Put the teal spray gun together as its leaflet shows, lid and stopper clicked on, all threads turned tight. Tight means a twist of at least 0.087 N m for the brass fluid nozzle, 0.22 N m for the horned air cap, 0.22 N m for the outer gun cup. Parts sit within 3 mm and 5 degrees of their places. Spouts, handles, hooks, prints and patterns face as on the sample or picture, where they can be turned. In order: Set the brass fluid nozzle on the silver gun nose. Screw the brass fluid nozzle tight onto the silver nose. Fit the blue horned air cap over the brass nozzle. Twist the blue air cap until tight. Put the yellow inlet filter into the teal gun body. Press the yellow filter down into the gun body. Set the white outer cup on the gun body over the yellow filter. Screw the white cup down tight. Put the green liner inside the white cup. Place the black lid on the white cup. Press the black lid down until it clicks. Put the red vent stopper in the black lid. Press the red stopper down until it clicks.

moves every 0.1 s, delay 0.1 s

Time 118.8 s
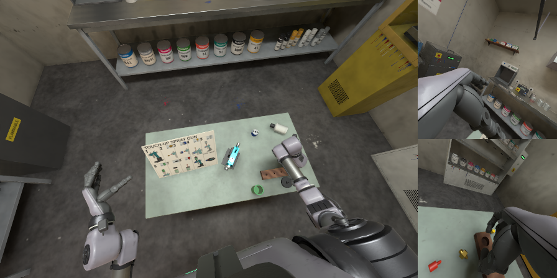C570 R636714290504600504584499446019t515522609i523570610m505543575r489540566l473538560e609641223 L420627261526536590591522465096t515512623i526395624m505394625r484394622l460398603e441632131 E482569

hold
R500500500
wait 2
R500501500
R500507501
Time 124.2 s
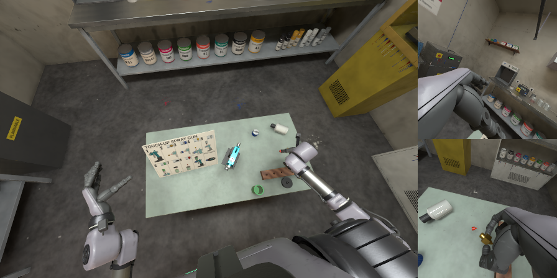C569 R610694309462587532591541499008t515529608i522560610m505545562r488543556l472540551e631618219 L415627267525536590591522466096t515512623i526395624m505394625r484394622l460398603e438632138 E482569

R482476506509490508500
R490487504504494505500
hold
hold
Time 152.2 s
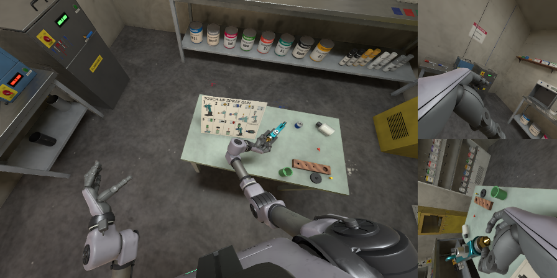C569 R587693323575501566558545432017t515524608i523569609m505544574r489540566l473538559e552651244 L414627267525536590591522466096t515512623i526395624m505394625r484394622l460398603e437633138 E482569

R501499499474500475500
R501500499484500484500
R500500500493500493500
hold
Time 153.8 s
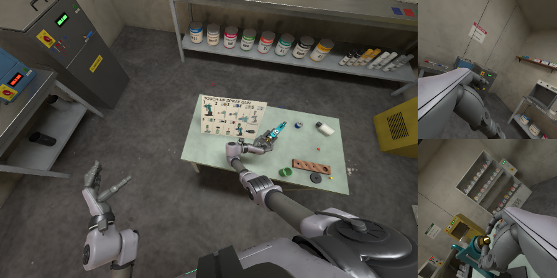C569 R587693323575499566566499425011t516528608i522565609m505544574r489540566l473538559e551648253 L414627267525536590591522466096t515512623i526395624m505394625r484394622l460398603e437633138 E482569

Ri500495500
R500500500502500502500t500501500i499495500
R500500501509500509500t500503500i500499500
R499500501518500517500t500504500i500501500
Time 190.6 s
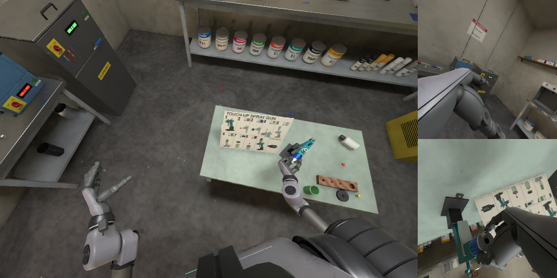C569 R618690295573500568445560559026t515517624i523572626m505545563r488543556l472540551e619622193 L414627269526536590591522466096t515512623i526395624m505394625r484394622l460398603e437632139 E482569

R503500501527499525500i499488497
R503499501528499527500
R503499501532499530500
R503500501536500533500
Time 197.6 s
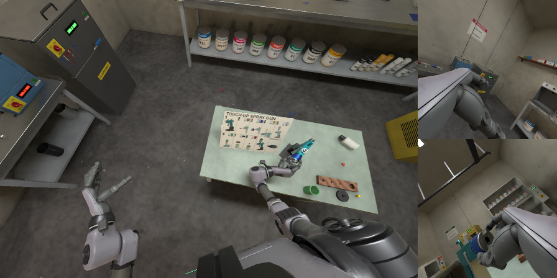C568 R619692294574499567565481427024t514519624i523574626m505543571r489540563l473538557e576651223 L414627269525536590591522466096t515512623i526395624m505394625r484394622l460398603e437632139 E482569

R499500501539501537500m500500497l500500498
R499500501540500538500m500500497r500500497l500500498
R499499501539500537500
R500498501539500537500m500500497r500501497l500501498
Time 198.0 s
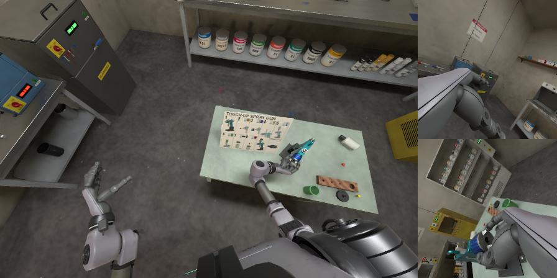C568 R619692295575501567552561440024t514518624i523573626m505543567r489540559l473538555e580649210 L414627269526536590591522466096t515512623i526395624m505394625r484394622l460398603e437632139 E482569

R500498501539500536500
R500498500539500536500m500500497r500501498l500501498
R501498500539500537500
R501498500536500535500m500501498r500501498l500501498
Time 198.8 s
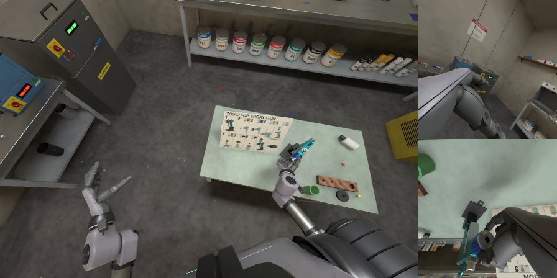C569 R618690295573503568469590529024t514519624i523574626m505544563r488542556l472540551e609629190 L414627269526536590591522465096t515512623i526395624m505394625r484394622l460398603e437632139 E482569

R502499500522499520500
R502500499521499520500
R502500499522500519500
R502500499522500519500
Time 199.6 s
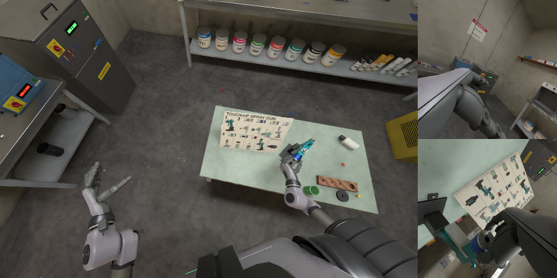C568 R619690295571501570431515570025t515519625i523574626m505545563r488543556l472540551e621622196 L414627269525536590591522466096t515512623i526395624m505394625r484394622l460398603e437632139 E482569

R502501499537500535500
R502502499539500536500
R502502499541500537500
R501502499541500537500
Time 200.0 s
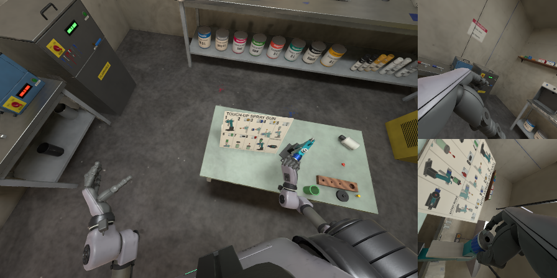C569 R620690294571499571448431551025t515520625i523575626m505545563r488543556l472540551e608636204 L414627269525536590591522466096t515512623i526395624m505394625r484394622l460398603e437632139 E482569

R501502500539501536500
R500502500534501531500
R500502500527501524500
R500501500517501515500
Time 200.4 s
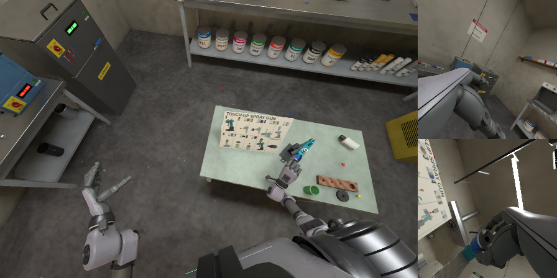C568 R620691294571498570485402512025t516520625i523574626m505545563r488543556l472540551e593647219 L414627269525536590591522466096t515512623i526395624m505394625r484394622l460398603e437632139 E482569

hold
hold
R500500501500501500500t501508498i499489498
Rt500504499i499495499
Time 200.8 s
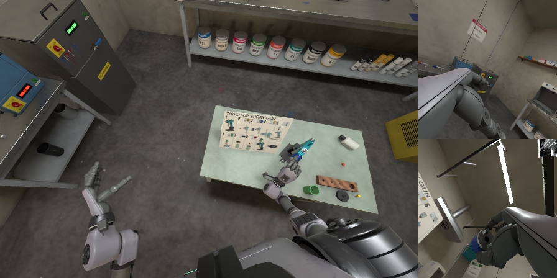C568 R620691294572498569488401509025t516520625i523574626m505545563r488543556l472540551e591648220 L414627269525536590591522466096t515512623i526395624m505394625r484394622l460398603e437632139 E482569

Rt500500501i500501500
Rt500499500
Ri500501500
R500500500499500498500t501499500
R500500500490500491500t501498500i500502500
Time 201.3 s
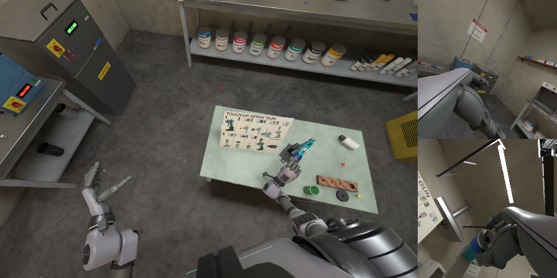C569 R620691294572497569487401510028t515518625i523576626m505545563r488543556l472540551e591648221 L414627269525536590591522466096t515512623i526395624m505394625r484394622l460398603e437632139 E482569

R500499500480500482500t500494500i500505500m500499502r500499502l500499501
R501499499471500473500m500499505r500499505l500499504
R500499500465500467500i500502500m500498507r500499505l501498505
R500498500462499464500t500499500m500499507r500499505l500498505
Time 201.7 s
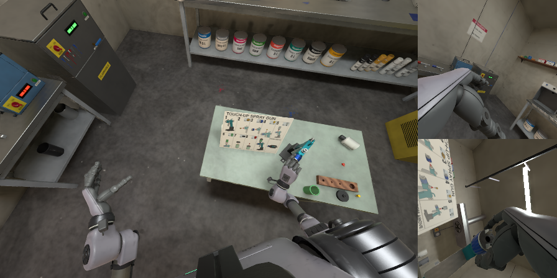C568 R620691294572499569454424546034t515512625i524581626m505544568r488542560l473539555e602641209 L414627269526536590591522465096t515512623i526395624m505394625r484394622l460398603e437632139 E482569

R499498501461499463500m500500506r500499505l500499504
R499499501461499464500r500499504l500500503
R498499501461499465500r500499503
R498500501463499466500m500500502
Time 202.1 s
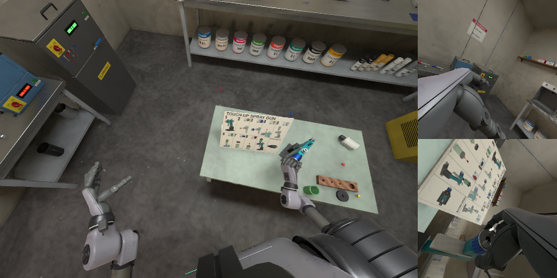C569 R619690295572501569431495572034t515512625i524581626m505543573r489541565l473538559e618625198 L414627269526536590591522465096t515512623i526395624m505394625r484394622l460398603e437632139 E482569

R498500501467499469500
R499500501471499473500
R500500501475499476500
R500500501477500477500
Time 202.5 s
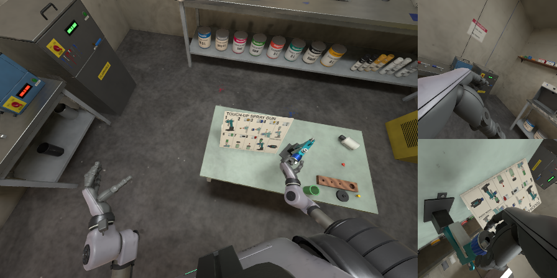C568 R619690295572502570440553560034t515512625i524581626m505543574r489540566l473538559e621620194 L414627269525536590591522466096t515512623i526395624m505394625r484394622l460398603e437632139 E482569

R500501501478500478500
R500501501478500479500m500501501
R501501500478500479500
R501501500476500478500m500501502
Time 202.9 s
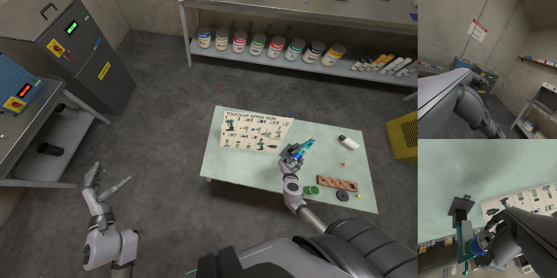C569 R618690295572502569462585536034t515512625i524581626m505544574r489540566l473538559e613626190 L414627269525536590591522466096t515512623i526395624m505394625r484394622l460398603e437632139 E482569

R501501500475500476500
R501502501470500471500
R501502501464500465500m500500501
R501502501461500463500
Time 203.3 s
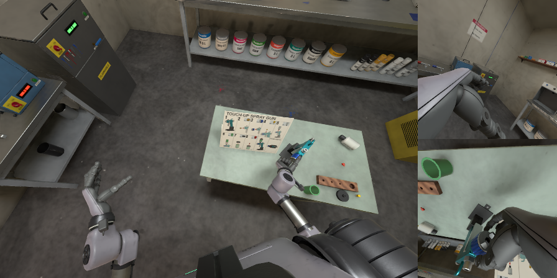C569 R618691295573503569504600492034t515512625i524581626m505544574r489540566l473538559e596639195 L414627269525536590591522466096t515512623i526395624m505394625r484394622l460398603e437632139 E482569

R501502500462501463500
R502501500462501463500
R502500500462500463500
R502500500461500463500m500500501
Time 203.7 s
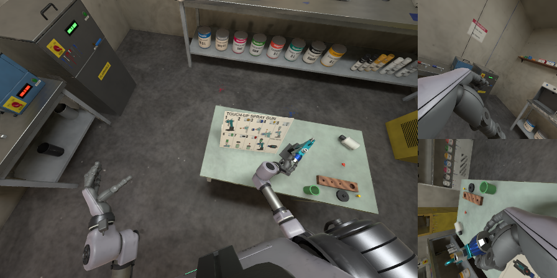C569 R618692295574502567551563442034t515512625i524581626m505543574r489540566l473538559e581649208 L414627269525536590591522466096t515512623i526395624m505394625r484394622l460398603e437632139 E482569

R502500499462500463500
R503500499462500463500
R503499499462500463500
R502499500463500464500
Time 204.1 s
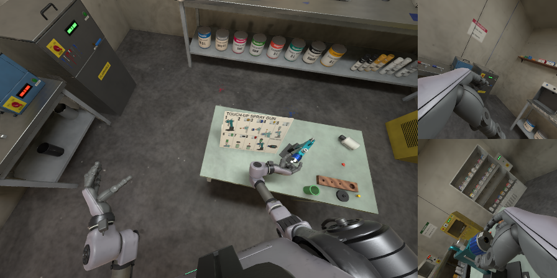C568 R619692294575500567566487426034t515512625i524581626m505543574r489540566l473538559e576651220 L414627269525536590591522466096t515512623i526395624m505394625r484394622l460398603e437632139 E482569

R502499500463499465500
R502499499469499471500
R502500499475500477500
R501500500486500486500m500500499
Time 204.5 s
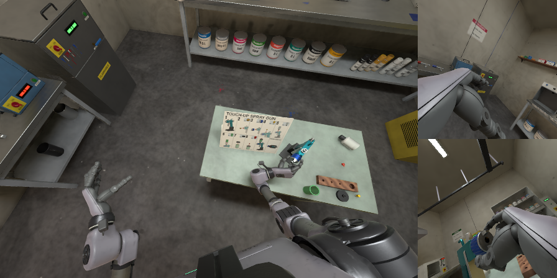C568 R620691294574499567547429447034t515512625i524581626m505543575r489540566l473538559e578651227 L414627269525536590591522466096t515512623i526395624m505394625r484394622l460398603e437632139 E482569

R500500500495500495500
hold
hold
Rt500501500i500499500
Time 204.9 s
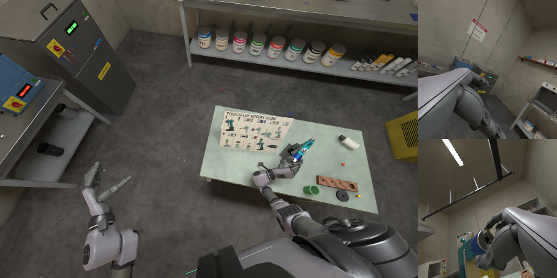C568 R620691294574498567543424451034t515513625i523580626m505543574r489540566l473538559e579651227 L414627269525536590591522466096t515512623i526395624m505394625r484394622l460398603e437632139 E482569

Rt500504500i500495500
Rt500505500
Ri500495500
Rt500504500i500494500
R500500500502500502500t500504500i500494500
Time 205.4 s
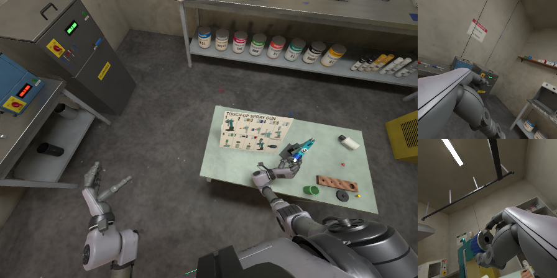C568 R620691294574498567544425450026t515517625i523574626m505543574r489540566l473538559e579651227 L414627269525536590591522466096t515512623i526395624m505394625r484394622l460398603e437632139 E482569

R500500500509500509500t499500500i500498500
R499501501518500517500t500505499i499494498m500500499r500500499
R499501501529500527500t501509498i499490497m500500497r500500497l500500497
R499501501536500534500t501510498i499489497
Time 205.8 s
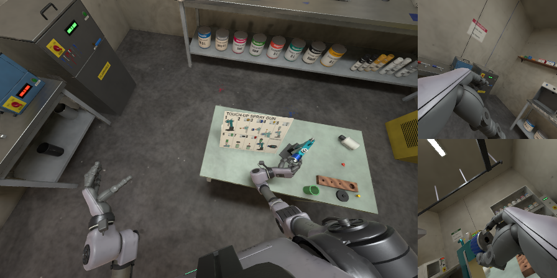C569 R619692294574499567559453434025t514518624i523573625m505544573r489540565l473538558e577651225 L414627269525536590591522466096t515512623i526395624m505394625r484394622l460398603e437632139 E482569

R499501501538500536500t502510499i499489498m500500497r500500497
R498501501539500537500m500500497r500500497l500500498
R498500501538500537500m500500497l500500498
R499499501538500537500m500500497r500500497l500500498
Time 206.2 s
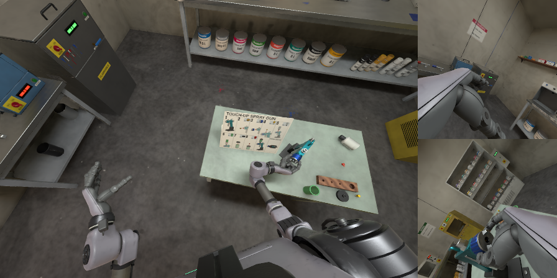C568 R619692295574501567563533430025t515518624i523573625m505544569r489540561l473538555e578650214 L414627269526536590591522466096t515512623i526395624m505394625r484394622l460398603e437632139 E482569

R499499501539500536500
R499499501540500537500m500500497r500501497l500501498
R500498501539500537500
R500498500539500537500m500500497r500501498l500501498
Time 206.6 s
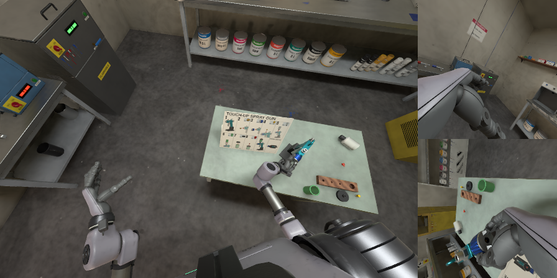C568 R619692295574502568526591469025t514518624i523572625m505544566r488541557l473538553e589644200 L414627269526536590591522465096t515512623i526395624m505394625r484394622l460398603e437632139 E482569

R500498500536500535500
R501498500535500533500
R501498500531500529500t503511498m500501499r500501499l500501499
R501499500525499523500
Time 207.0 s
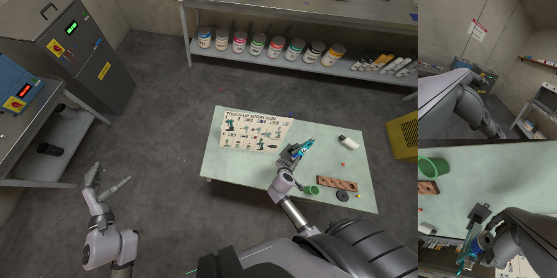C568 R618691296573502568478595520025t514518624i523573626m505544564r488542556l472539552e605632191 L414627269526536590591522465096t515512623i526395624m505394625r484394622l460398603e437632139 E482569

R501499499523499521500
R501499499523499520500
R502500499522499520500
R502500499521499519500
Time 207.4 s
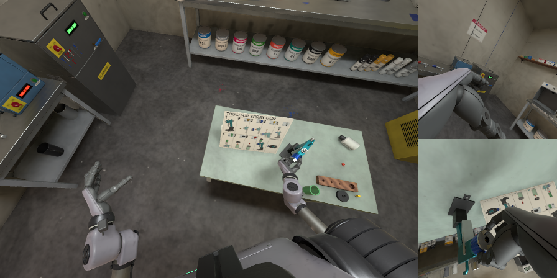C568 R619690295572502569448567553025t515519624i523573626m505545563r488543556l472540551e618623192 L414627269526536590591522465096t515512623i526395624m505394625r484394622l460398603e437632139 E482569

R501500499522500519500
R501500499524500522500
R502500499527499525500
R502500499529499527500
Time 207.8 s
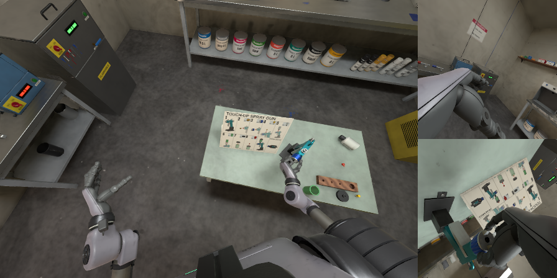C568 R619690295571501570432521570025t514519624i523573626m505545563r488543556l472540551e621621196 L414627269525536590591522466096t515512623i526395624m505394625r484394622l460398603e437632139 E482569

R502501499533500531500t503509499
R502501499537500535500
R501501499539500537500
R501501499540501538500
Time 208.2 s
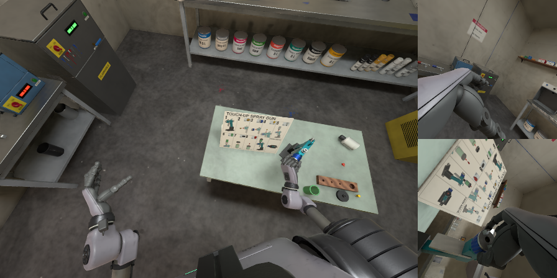C568 R620690295571500570436457564025t514519624i523573626m505545563r488543556l472540551e612632201 L414627269525536590591522466096t515512623i526395624m505394625r484394622l460398603e437632139 E482569

R501502499540501537500
R501502499538501535500
R500502499533501530500
R500502500525502523500
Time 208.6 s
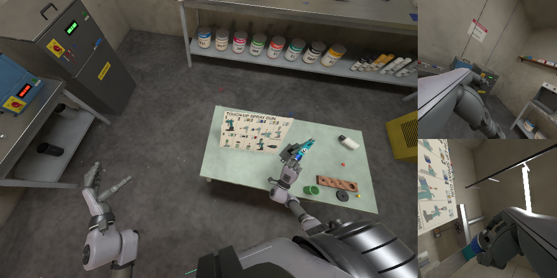C568 R620690294571498570474407524025t515519624i523574626m505545563r488543556l472540551e596645216 L414627269525536590591522466096t515512623i526395624m505394625r484394622l460398603e437632139 E482569

R500501500514502513500
R500501500506501505500
hold
hold
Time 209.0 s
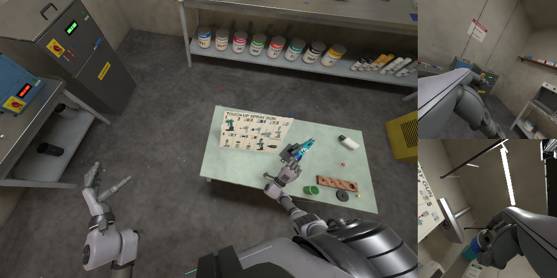C568 R620691294572497570485402511025t515519624i523574626m505545563r488543556l472540551e591647220 L414627269525536590591522466096t515512623i526395624m505394625r484394622l460398603e437632139 E482569

Rt503507499i499491498
R500500500500501501500t501503500i500496500
Rt500499500i500501500
hold
Rt500499500
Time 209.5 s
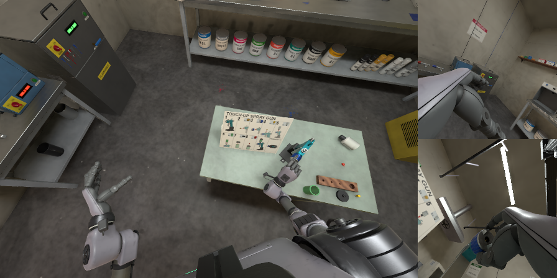C569 R620691294572498569486402512027t515518624i523575626m505545563r488543556l472540551e591647220 L414627269525536590591522466096t515512623i526395624m505394625r484394622l460398603e437632139 E482569

R500500500498500498500t500499500i500501500
R500500500490500491500t500497500i500502500
R500499500481500482500t500495500i500505500m500499503r500499502l500499502
R500499500472500473500t500496500m500500506r500499505l500499504
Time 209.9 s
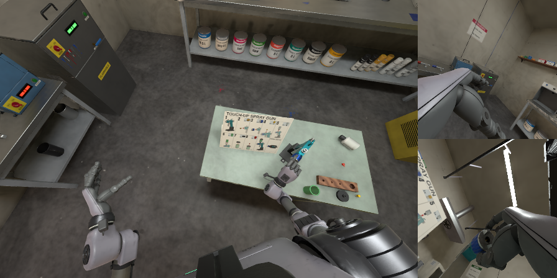C568 R620691294573498569477405522030t515516624i523577626m505545563r488543556l472540551e596645215 L414627269525536590591522466096t515512623i526395624m505394625r484394622l460398603e437632139 E482569

R500498501465499467500m500499507r500499506l501498505
R500498501462499464500m500500506r500499506l500499505
R499498501461499464500m500500505r500499505l500499504
R498499501461499463500r500499504l500500503
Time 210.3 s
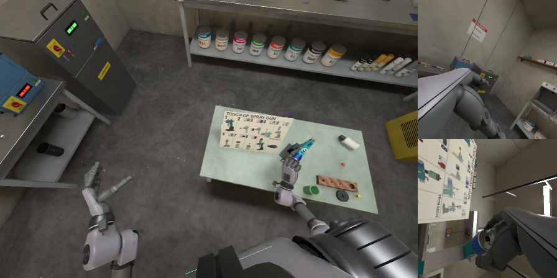C569 R620690295572499569440449562034t515513624i524580626m505544571r489541563l473538557e611633201 L414627269526536590591522465096t515512623i526395624m505394625r484394622l460398603e437632139 E482569

R498500501462499464500m500500502
R498500501464499467500
R498500501467499470500m500500502
R499500501470499472500
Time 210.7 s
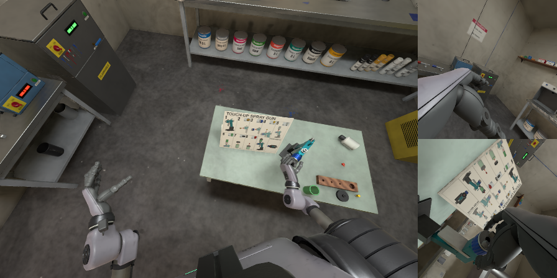C569 R619690295572501570432523570034t515512624i524581626m505543573r489540566l473538559e622621196 L414627269526536590591522465096t515512623i526395624m505394625r484394622l460398603e437632139 E482569

R500501501475499476500
R500500502478500478500
R500500502479501479500
R500501501478501479500
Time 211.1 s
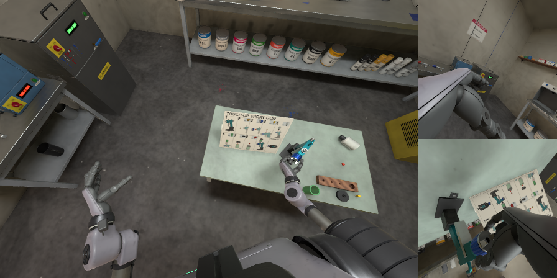C569 R619690295572502570448569551034t515512624i524581626m505543574r489540566l473538559e618623192 L414627269525536590591522466096t515512623i526395624m505394625r484394622l460398603e437632139 E482569

R501501501478500478500
R501501501477500477500
R501501501475500476500
R501502501470501472500
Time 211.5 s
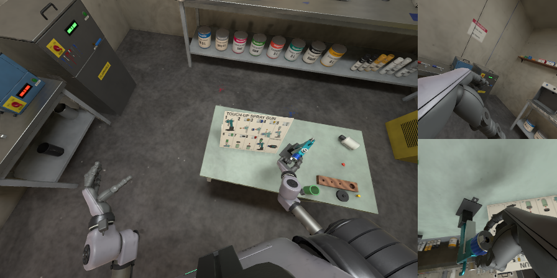C569 R618691296572502569475594523034t515512624i524581626m505543574r489540566l473538559e606632191 L414627269525536590591522466096t515512623i526395624m505394625r484394622l460398603e437632139 E482569

R501502500466501467500
R501502500463501464500
R502502500462501463500m500500502
R501501499462501463500
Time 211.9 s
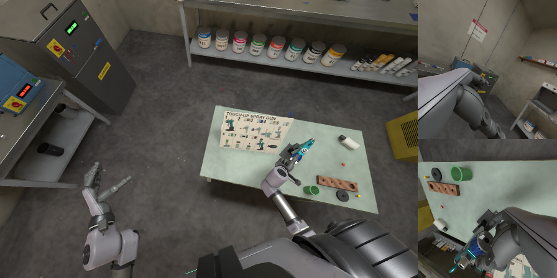C568 R618692295573502569523593472034t515512624i524581626m505543574r489540566l473538559e588645201 L414627269525536590591522466096t515512623i526395624m505394625r484394622l460398603e437632139 E482569

R501500499462501463500
R501500499462501463500m500500499
R501500499461501462500
R500500499463501464500
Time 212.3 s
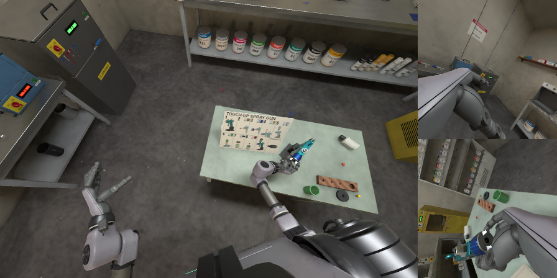C569 R619692295574501567564529429034t515512624i524581626m505543575r489540566l473538559e578650214 L414627269525536590591522466096t515512623i526395624m505394625r484394622l460398603e437632139 E482569

R501500499462500463500
R502499499463500464500
R502499498464500465500
R501500499468500470500
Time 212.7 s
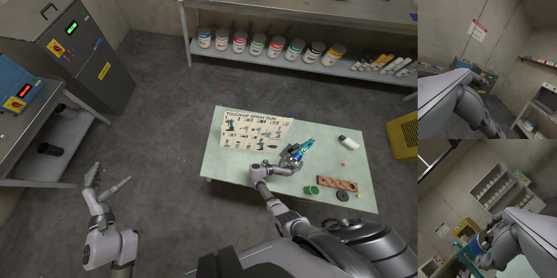C568 R619692294574499567561460431034t515512624i524581626m505543575r489540566l473538559e577651225 L414627269525536590591522466096t515512623i526395624m505394625r484394622l460398603e437632139 E482569

R501500499474500476500
R501499500485500486500
hold
hold
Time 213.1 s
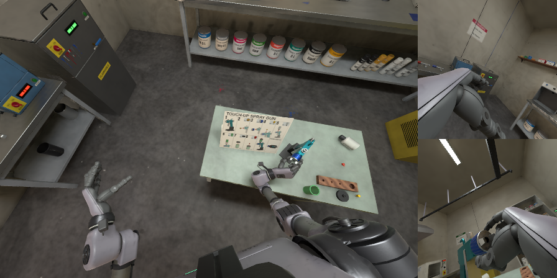C569 R619691294574498567543424451034t515512624i524581626m505543574r489540566l473538559e578651228 L414627269525536590591522466096t515512623i526395624m505394625r484394622l460398603e437632139 E482569

Rt500501500i500499500
Rt500504500i499495500
Rt500505500
Ri499495500
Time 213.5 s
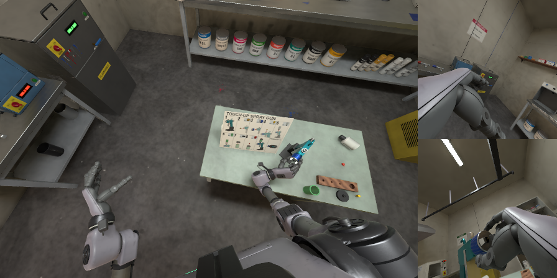C569 R619691294574498567543425451028t515516624i523576626m505543574r489540566l473538559e578651227 L414627269525536590591522466096t515512623i526395624m505394625r484394622l460398603e437632139 E482569

Rt500504500i499495500
R501500500502500501500t500504500i499494500
R500501500509500508500t500499500i500499500
R500501501517500516500t501504500i500495499m500500499
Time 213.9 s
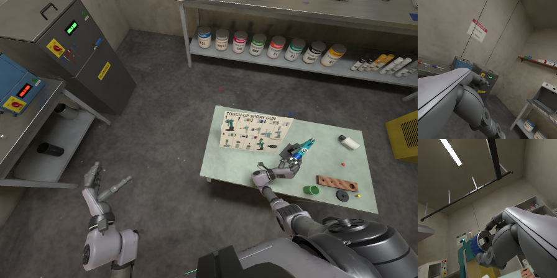C569 R619691294574498567547430446026t514517625i523574626m505543574r489540566l473538559e578651227 L414627269525536590591522466096t515512623i526395624m505394625r484394622l460398603e437632139 E482569

R500501501526500525500t501509499i499491498m500500497r500500497l500500498
R500501501533500531500t501510499i499489498
R499501502536500534500t501511498i499488498m500500497r500500497l500500497
R499500502537500535500m500500497r500500497
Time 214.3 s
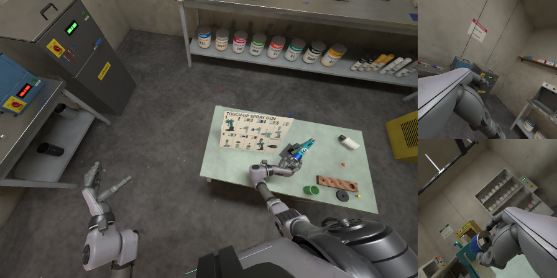C568 R619692295574499567566488426025t514519624i523573626m505543571r489540563l473538557e576651221 L414627269525536590591522466096t515512623i526395624m505394625r484394622l460398603e437632139 E482569

R499500501536500535500m500500497l500500498
R499500501537500535500m500500497r500500497l500500498
R499499501537500534500
R500499501537499535500m500500497r500501497l500501498
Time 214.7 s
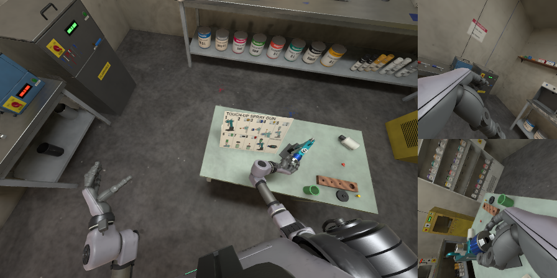C568 R619692295575501567552561441025t514518624i523573626m505543567r489540560l473538555e581649209 L414627269526536590591522466096t515512623i526395624m505394625r484394622l460398603e437632139 E482569

R500499501536499535500
R500498501537500535500i499490498m500500497r500501498l500501498
R500498501537500534500
R500498500537499534500m500501498r500501499l500501498
